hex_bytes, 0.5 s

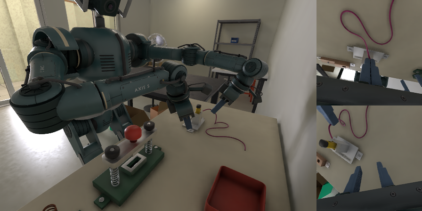R 113 271 490, 34 88 32, 15 28 -95, 36. L 244 264 580, -41 87 26, -54 0 -84, 0. Base. Camera 356, 1 40 92, 100 -3 0

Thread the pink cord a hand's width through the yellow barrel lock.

800800800800800800ACC800800800800800800FFF800800800
